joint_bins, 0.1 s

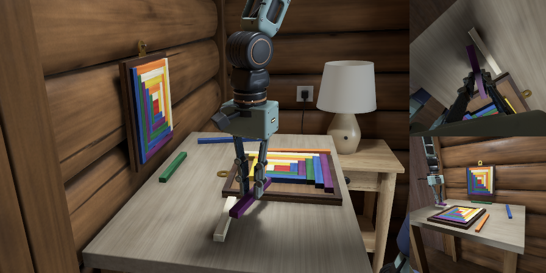R joints -4 45 17 112 -32 29 -26, 459 121 72, 0 -6 -100, 94 -33 2, 19. Torso joints 442. Base. Camera 375 802 403, 24 -92 -30, -97 -24 -5

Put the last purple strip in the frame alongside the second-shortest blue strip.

125 125 123 133 130 124 139 25 128 128 128 128
